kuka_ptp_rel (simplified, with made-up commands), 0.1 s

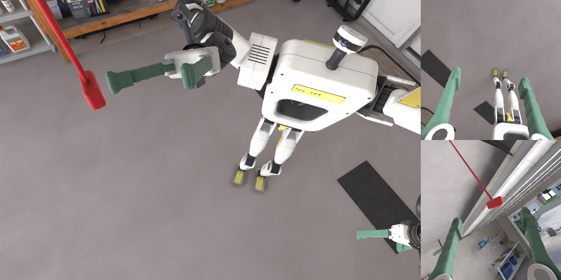R joints -12 133 58 88 -22 -42 147, 624 -447 1958, 83 -22 51, 3 -90 -43, 124. L joints 143 13 -136 62 -83 51 125, 595 291 1384, 0 0 -100, 0 -100 0, 124. Torso joints 583. Camera 833 -311 2251, -44 -6 -90, -28 96 7

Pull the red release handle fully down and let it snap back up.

R: PTP_REL {A1 -0.99, A2 1.38, A3 -0.13, A4 -3.81, A5 1.18, A6 2.32, A7 -0.84}
R: GRIP(92.1)
L: PTP_REL {A1 0.02, A2 0.04, A3 0.03, A4 0.05, A5 0.01, A6 -0.03, A7 0.02}
